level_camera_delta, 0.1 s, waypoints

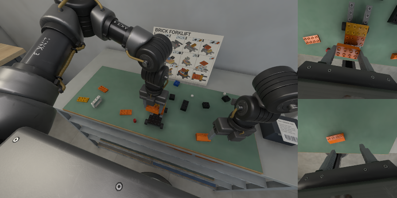R 291 483 183, 0 100 0, 100 0 -6, 70. L 20 472 319, -1 100 0, 93 0 -38, 62. Base. Head 19 52. Camera 583, 0 78 62, 100 0 0

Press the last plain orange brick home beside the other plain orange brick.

R500500500500501500500 L514506486500491499490 B500500500
